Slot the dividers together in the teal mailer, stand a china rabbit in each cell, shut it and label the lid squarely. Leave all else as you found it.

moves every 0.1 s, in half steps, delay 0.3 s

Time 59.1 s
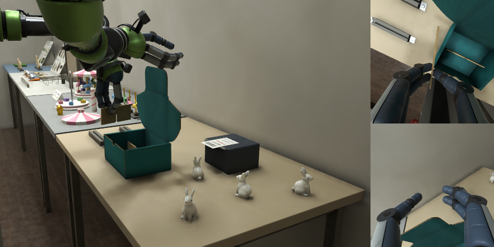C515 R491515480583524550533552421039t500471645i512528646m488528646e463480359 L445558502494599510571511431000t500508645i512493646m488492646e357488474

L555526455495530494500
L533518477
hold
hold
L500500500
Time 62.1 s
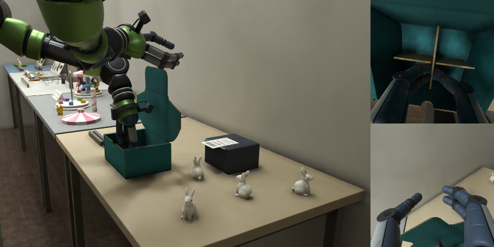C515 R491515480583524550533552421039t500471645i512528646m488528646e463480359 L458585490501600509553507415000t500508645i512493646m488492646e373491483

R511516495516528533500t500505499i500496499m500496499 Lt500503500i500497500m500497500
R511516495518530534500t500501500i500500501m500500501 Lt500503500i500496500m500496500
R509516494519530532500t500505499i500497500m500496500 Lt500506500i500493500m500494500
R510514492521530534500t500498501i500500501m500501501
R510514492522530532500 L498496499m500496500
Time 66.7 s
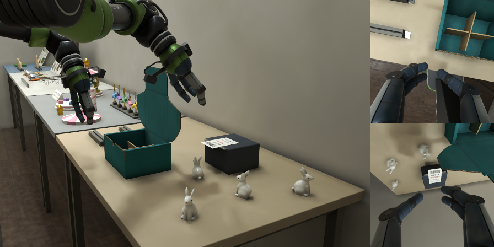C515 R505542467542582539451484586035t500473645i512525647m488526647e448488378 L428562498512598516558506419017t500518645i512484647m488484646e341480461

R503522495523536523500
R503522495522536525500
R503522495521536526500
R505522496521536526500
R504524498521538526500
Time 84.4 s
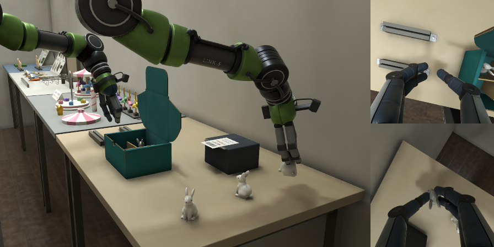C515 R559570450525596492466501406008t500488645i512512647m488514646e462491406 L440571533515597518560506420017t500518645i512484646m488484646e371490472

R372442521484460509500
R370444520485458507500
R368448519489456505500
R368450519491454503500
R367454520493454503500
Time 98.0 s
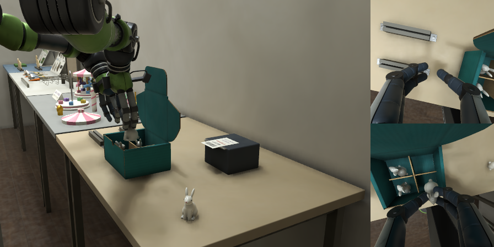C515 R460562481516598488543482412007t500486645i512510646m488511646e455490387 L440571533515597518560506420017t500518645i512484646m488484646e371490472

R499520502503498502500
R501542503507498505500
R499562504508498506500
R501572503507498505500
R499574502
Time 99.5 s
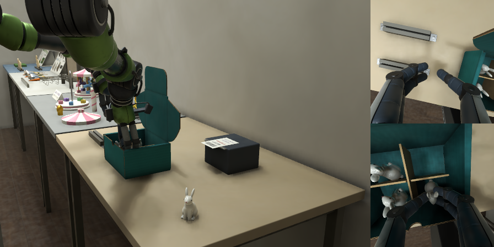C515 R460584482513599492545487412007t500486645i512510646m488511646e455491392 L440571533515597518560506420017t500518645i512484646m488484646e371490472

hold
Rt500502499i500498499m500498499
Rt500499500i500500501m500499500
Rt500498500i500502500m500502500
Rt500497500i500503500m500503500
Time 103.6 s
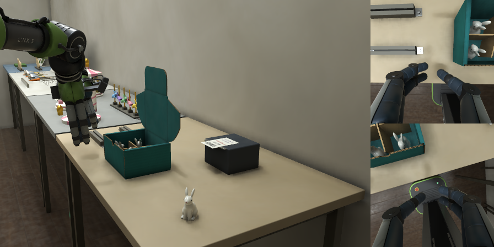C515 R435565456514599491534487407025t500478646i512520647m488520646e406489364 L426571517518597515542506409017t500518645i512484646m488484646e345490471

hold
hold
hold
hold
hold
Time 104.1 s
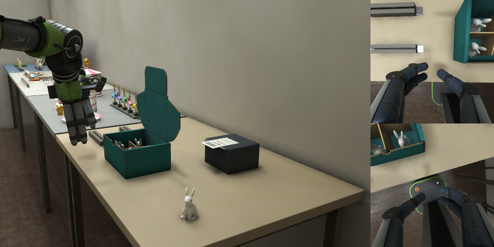C515 R434564457514599491534487407025t500478646i512520647m488520646e406489365 L425571517518597515542506409017t500518645i512484646m488484646e344490471

R515500489499494497500
R538500477498488496500
R568502462496480492500
R589502452494472491500
R602502444495466487500
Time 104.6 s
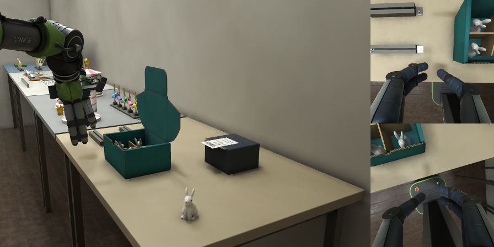C515 R435564456515598491535486407025t500478646i512520647m488520646e405489364 L425571517519597515542506409017t500518645i512484646m488484646e345490471

R609500441495460487500
R609500441496458485500
R607500443499456484500
R606502442500456486500
R603502442504456488500
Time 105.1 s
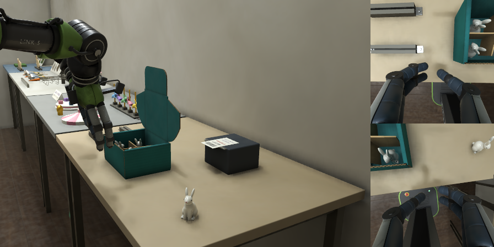C515 R455565445524597493553481418025t500478646i512520647m488520646e399489369 L425571517518597515542506409017t500518645i512484646m488484646e345490471

R604506441504456491500
R602510437507456493500
R601518431509456494500
R598524424511456498500t500498499i500502500m500502500
R589532423512458501500
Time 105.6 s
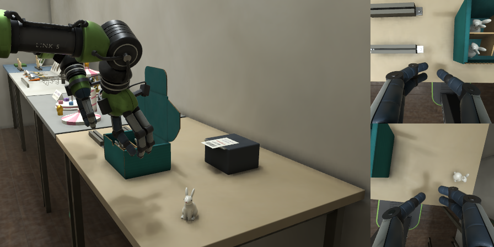C515 R477566434533594504574477437025t500478646i512520647m488520646e400490380 L425571517518597515542506409017t500518645i512484646m488484646e345490471

R579538424511462505500t500497500i500504500m500504500
R559536439508468506500t500496500i500504500m500504500
R539530454507474505500
R520518475505482503500t500498500
hold
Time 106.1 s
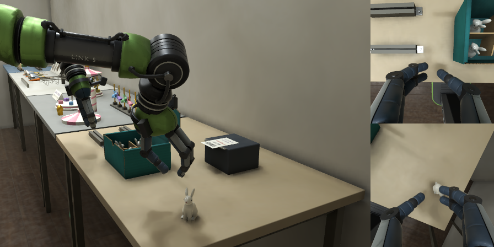C515 R496572419529593521590482460030t500476645i512523647m488523646e416492387 L425571517518597515542506409017t500518645i512484646m488484646e345490471

hold
R498498499
hold
hold
R501512503498502499500
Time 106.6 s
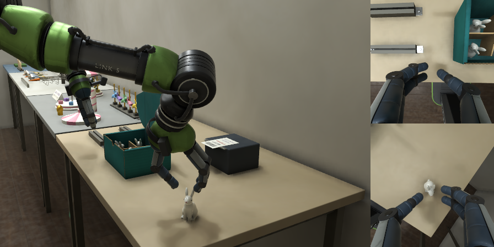C515 R500575415524593527594485469035t500473645i512525647m488525646e422491388 L425571517518597515542506409017t500518645i512484646m488484646e344490471

R504526505
R504538508
R504542508500502500500t500504500i500495500m500496500
R503540507t500505500m500495500
R502532504i500495500
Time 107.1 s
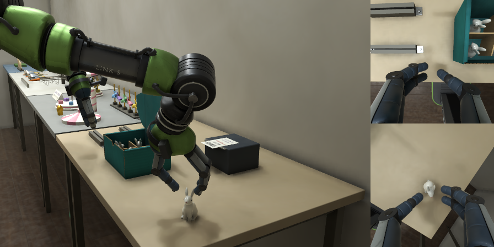C515 R500578415525593526594484468035t500473645i512525647m488525646e423491388 L425571517518597515542506409017t500518645i512484646m488484646e344490471

R501520503t500505500i500495500m500495500
Rt500505500i500495500m500495500
Rt500505500i500495500m500495500
Rt500505500i500495500m500495500
Rt500505500i500495500m500495500
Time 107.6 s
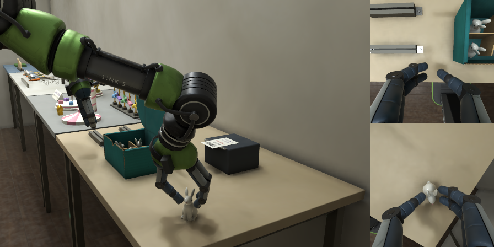C515 R501585416525593526593484468021t500480645i512518647m488519646e427491388 L425571517518597515542506409017t500518645i512484646m488484646e344490471

Rt500505500i500495500m500495500
Rt500505500i500494500m500495500
Rt500501499i500498499m500499499
Rt500504498i500497498m500497498
Rt500507496i500495497m500495497
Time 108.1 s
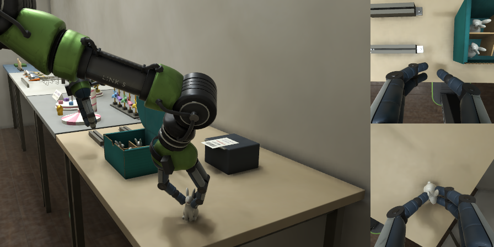C515 R501585416525593526593484468010t500486646i512513647m488513647e427491388 L425571517518597515542506409017t500518645i512484646m488484646e344490471

Rt500509497i500494498m500494498
Rt500508497
R498490499
R498476499m500493498
R491462516i500496498
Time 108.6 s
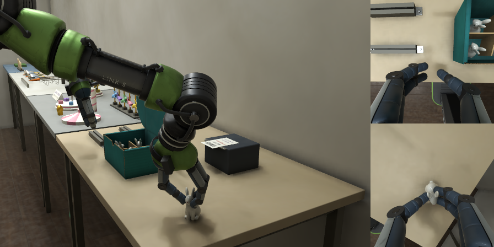C515 R501585416525593526593484468007t500488645i512510646m488513646e427491388 L425571517518597515542506409017t500518645i512484646m488484646e344490471

R479456544
R464454577
R452452601502502501500
R445450615
R442446620
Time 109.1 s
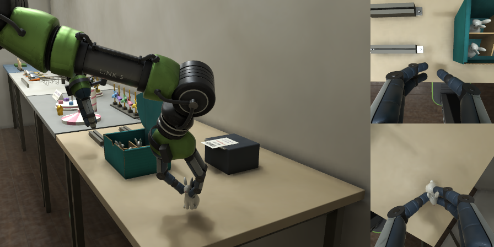C515 R499578422525593526593484468006t500488645i512510646m488513646e422491389 L425571517518597515542506409017t500518645i512484646m488484646e344490471

R437444619
R437442617502500501500
R437442617503500502500
R438444618
R439450621503500502500
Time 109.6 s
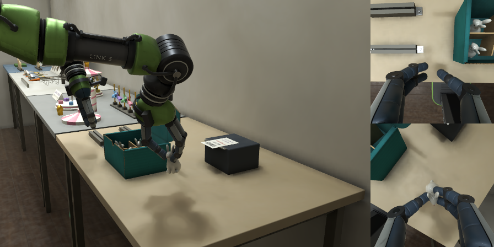C515 R487567446525594525593485467006t500488645i512510646m488513646e415492388 L425571517518597515542506409017t500518645i512484646m488484646e344490471

R441462624
R447480626501500503500
R454502626
R466516613i500497499m500493497
R476522588
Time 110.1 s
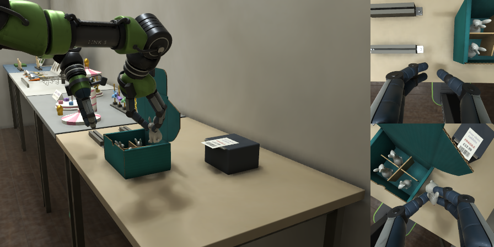C515 R475558472524594526593486466006t500488645i512510646m488513646e418492391 L425571517518597515542506409017t500518645i512484646m488484646e345490471

R486518556
R493512527
R497504508
hold
hold
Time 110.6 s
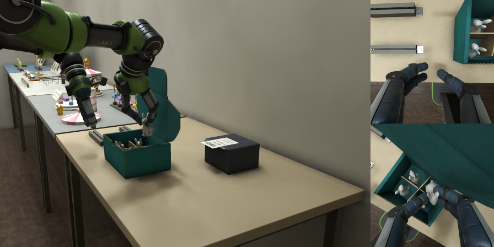C515 R470562489523594525593486466006t500488645i512510646m488512646e423490401 L425571517518597515542506409017t500518645i512484646m488484646e344490471

hold
hold
R504522501502498501500
R511544502501498503500
R513566502501496503500
R511574502
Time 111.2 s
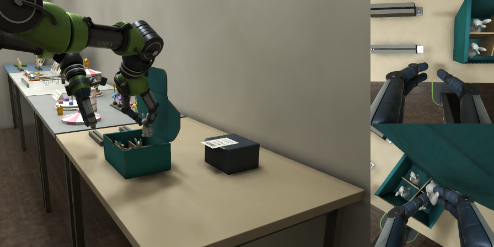C515 R470562489523594526593487466006t500488645i512510646m488512646e424490401 L425571517518597515542506409017t500518645i512484646m488484646e344490471

R506574499
R501570498
R498554499
R499538502
R501526503500500500500
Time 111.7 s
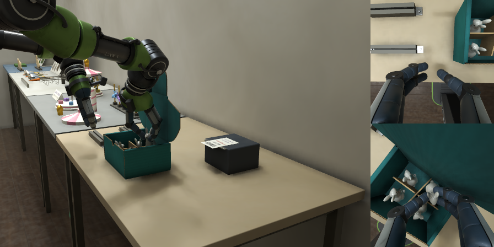C515 R472576490521594526594488468006t500488645i512510646m488512646e429488407 L425571517518597515542506409017t500518645i512484646m488484646e344490471

R502522504
hold
hold
hold
hold
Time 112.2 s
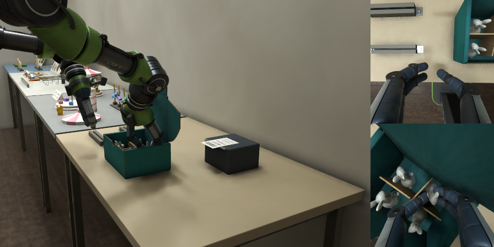C515 R473584491521594527594488468006t500488645i512510646m488513646e432487411 L425571517518597515542506409017t500518645i512484646m488484646e344490471

R498500499t500505498i500498499m500495498 L512490511500510493500
Rt500502500i500499500m500498500 L523482523501520484500
Rt500499500i500501500m500501500 L537474535501528477500
Rt500498500i500502500m500502500 L540470540501532474500
Rt500497500i500503500m500503500 L543470544499536473500
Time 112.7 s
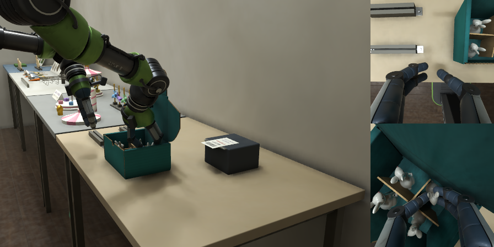C515 R473584491521594526594488468006t500488645i512510646m488513646e432487411 L426570518521597515540505408017t500518645i512484646m488484646e346490472

L543470544500538471500t500501500i500499500m500499500
Rt500498500 L543472544499538473500
Rt500497500i500502500 L545470543501538474500t500503500i500496500m500496500
R498490499t500498500 L554468542498538474500i500497500
R499482497t500497500i500505500m500502500 L562464538498538474500t500504500i500496500m500495500
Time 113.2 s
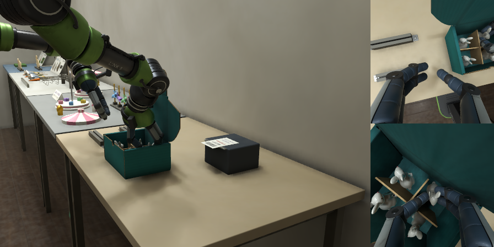C515 R473585491521594526594488468013t500485645i512513646m488516646e432487411 L435564526541591507517500401018t500518645i512483647m488483646e354492479

R499476497t500497500i500505500m500503500 L573460531500536476500t500504500i500496500m500496500
R499472497t500496500m500503500 L582458522499534477500t500504500i500496500m500496500
R495458497i500504500 L574464509501530481500t500505500i500495500m500496500
R493442493m500502500 L558474501500524486500t500503500
R488426475506502499500 L534484497500516490500i500498500
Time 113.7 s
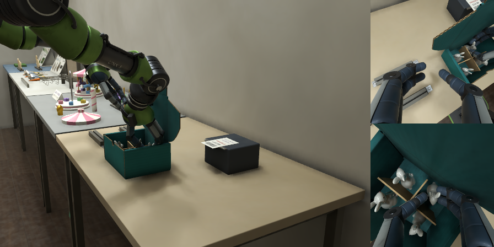C515 R473582491521594526594488468020t500481645i512518646m488518646e431487410 L448557534557582493490499401028t500523645i512478647m488478646e366491492

R488420450511504498500t500500501i500502501
R500426420519506496500i500500501
R515438396525506495500
R535452383529504496500i500499500
R550462381531502497500
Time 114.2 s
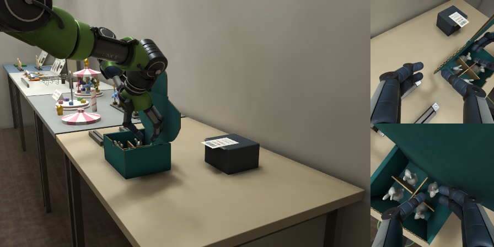C515 R471569487522593529594489466025t500479645i512521647m488520646e422491398 L458553535563576484476500403035t500526645i512475647m488475647e371489498

R571468396533496498500
R589472420533492498500t500497500i500502500m500502500
R597470465527486499500
R594466504522486500500t500496500i500503500m500503500
R571468532514486500500t500496500i500504500m500504500
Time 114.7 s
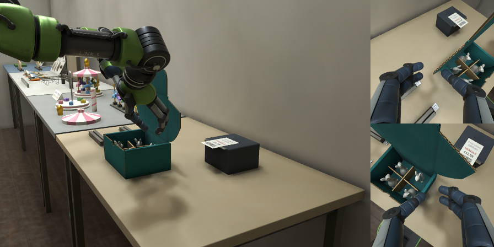C515 R481560465523584548593495464025t500479646i512521647m488521646e413492387 L458553535563576484476500403035t500526645i512475647m488475647e372489498

R544474538509490501500
R520484528504494501500
hold
hold
hold
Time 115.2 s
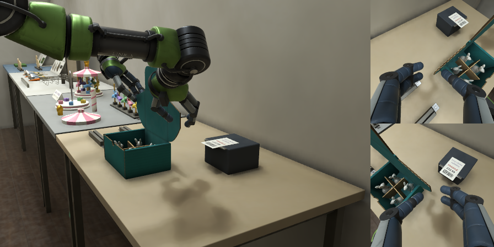C515 R496554467518577561596500472034t500473646i512525647m488525647e427491393 L458553535563576484476500403035t500526645i512475647m488475647e371489498

hold
hold
R493500514 L506500487
R484500530 L514500476500498500500
R474500548 L524500458
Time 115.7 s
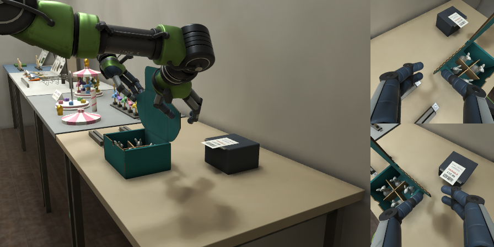C515 R497553468518577562596500473035t500473646i512526647m488526647e427490394 L458553535563576484476500403035t500526645i512475647m488475647e371489498

R468498553t500501499i500499499 L529498447
R470498543502504501500t500506498i500495498m500497499 L523498453499496502500t500495499i500505499m500504499
R477496526502510504500t500504500i500496500m500497500 L511496466496490502500t500497500i500503500m500503500
R483498508501514506500t500505499i500496499m500496499 L499496480495484504500t500495499i500504499m500504499
R487498498500518507500t500513496i500490498m500489498 L494498488493482503500t500487496i500510497m500511497
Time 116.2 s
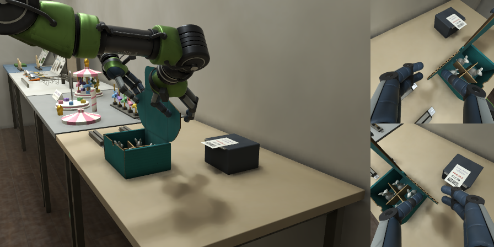C515 R493553476518577561596500473034t500474645i512525647m488526647e427490395 L462553528563577485477500403035t500526645i512475647m488475646e371490495

R489498495500520507500t500503500i500497500m500496500 L490496493493480503500t500497501i500504501m500504501
R488498492500522507500t500502501i500497501m500497501 L487498494493478503500t500498501
R490498490502524508500t500497501i500502501m500500501 L486498495493476503500t500506502i500501501m500496501
R488498489502524508500t500511496i500492497m500491497 L486498493493476503500t500491496i500507497m500507497
R485498490502526508500t500522489i500483493m500482492 L486498493492474504500t500479490i500515493m500517493
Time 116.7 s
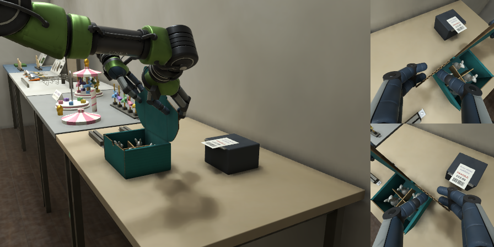C515 R490553478521578559592504462018t500483644i512517645m488519646e422491393 L462553525562578489488496401019t500517644i512483646m488481646e367491491

R484498491502528511500t500527485i500479491m500478490 L485498490491472503500t500471485i500520491m500524490
R480498494504534512500t500520489i500486494m500479491 L486498485488466504500t500479489i500515493
R477498494504540515500t500517492i500490496m500478491 L484498481486460503500t500482491i500511496m500523490
R473498496504544515500 L486498478483456503500i500509497m500521491
R473498501506546516500 L487498477483454503500
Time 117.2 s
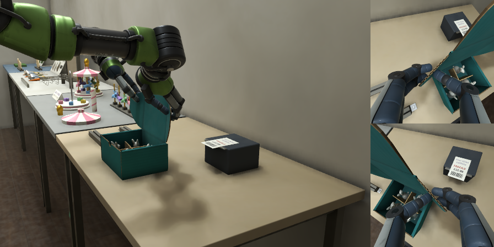C515 R487553476526579556584510446000t500492640i512504641m488514644e416492389 L460553523561579496506490401001t500509640i512496641m488486645e361492486

R473498503506546519500t500519491i500491496m500478490 L491498474481454504500t500481491m500521491
R475500507507544522500t500519490i500490496 L495498475477456506500i500509496
R479500510508542527500 L500500476474458506500
R482500512510540528500 L503500478471460507500t500480490i500510495m500523490
R483500515511540530500 L505500479471460504500
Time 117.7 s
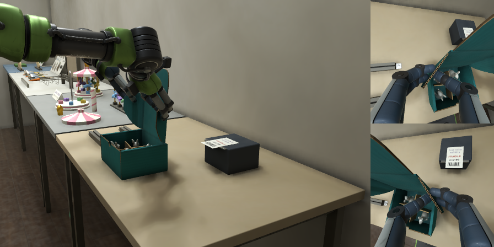C515 R483553476533581549562521424000t500492641i512503641m488513645e409492383 L457553519559581505536479409000t500508641i512498641m488487645e353492479

R484500516512538528500 L506500480469462503500
R484502516514538529500 L506502480467462502500t500481490i500508496m500521490
R486502517514540529500t500518490i500491496m500480491 L511502481467460502500t500482491i500507497m500519492
R488502518516540530500t500518491 L512502482468460500500t500483492i500506497m500518492
R490502518515538527500i500491496m500481491 L511504484470462498500t500484492m500517492
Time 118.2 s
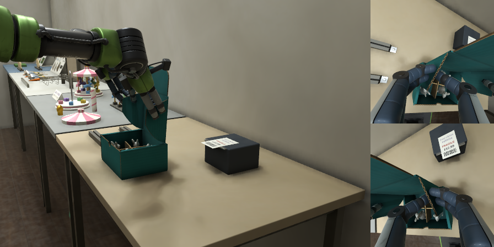C515 R479552479531584545533535412000t500492642i512503642m488512645e407491381 L458552515554584504560465429000t500509642i512498641m488488645e349491476

R494504513512526521500i500491496 L507504490478474497500i500505498m500516493
R495504507506512509500t500518490i500492496m500483492 L503504495488488499500t500485493
R499502497498492496500t500517491i500492497m500484493 L496502502504508501500i500505498m500515493
R501502491492476487500i500493497 L492502509516522501500t500485493
R504502488490470483500 L490502510522528500500m500515494
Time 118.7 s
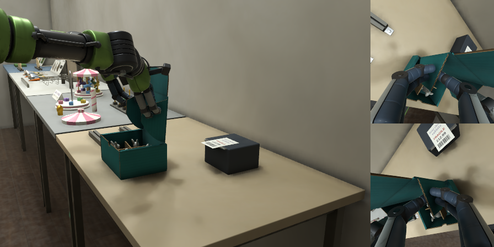C515 R478552482528585546504546411001t500490643i512504642m488512645e407491380 L460552512554584502575453453001t500511643i512497641m488487646e346491475

R504502488492472483500t500520489i500490496m500482492 L490502510520528499500t500482491i500507497m500517492
R497506486497478486500t500522487i500488494m500480490 L488506504512522496500t500478488i500510495m500521490
R489512485503484492500t500523487i500487494m500479491 L482512498505518493500i500511494
R478520482508484496500i500487493m500479490 L475520490500516490500t500477487i500513493m500523489
R472528481512482496500 L470528484496518488500
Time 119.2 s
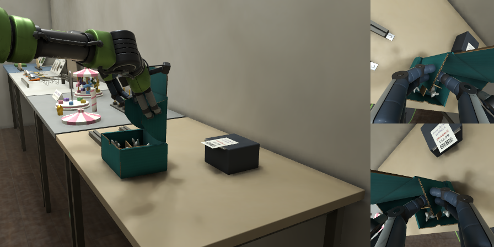C515 R478553481529584545521540411000t500491643i512504642m488512645e407491380 L459553513553584503567460438000t500510643i512497641m488488645e348491476

R470536480512478496500 L468536483496520488500
R471540482512478496500 L471540485498522489500
R476540486512478494500 L475540487501524488500i500514493m500520491
R477542487510476492500 L477542487501524488500
R479546488507476493500t500524486m500482492 L479544488502524489500t500477487m500517492
